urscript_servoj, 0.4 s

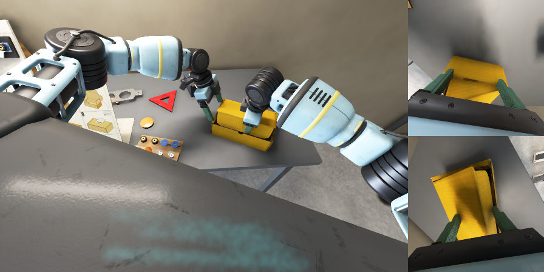R joints 83 9 -80 79 54 -86 -21, 537 4 107, 28 0 -96, -96 1 -28, 71. L joints 99 29 -108 67 116 -57 -62, 571 148 82, 0 -39 -92, 100 -2 0, 99. Torso joints 493. Base. Head 21 56. Camera 111 25 585, 52 20 -83, 35 -94 0
servoj([1.4560, 0.1485, -1.4048, 1.3775, 0.9466, -1.5027, -0.3637]) # right
rq_move(90) # right
servoj([1.7210, 0.4981, -1.8916, 1.1739, 2.0196, -0.9889, -1.0901]) # left
rq_move(26) # left
set_torso([0.493])
set_base([0.000, 0.000, 0.0000])
set_head([0.3609, 0.9791])

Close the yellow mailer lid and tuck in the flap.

servoj([1.4599, 0.1252, -1.3918, 1.3162, 0.9931, -1.5208, -0.4068]) # right
rq_move(93) # right
servoj([1.7185, 0.4964, -1.9029, 1.1784, 2.0027, -0.9737, -1.0805]) # left
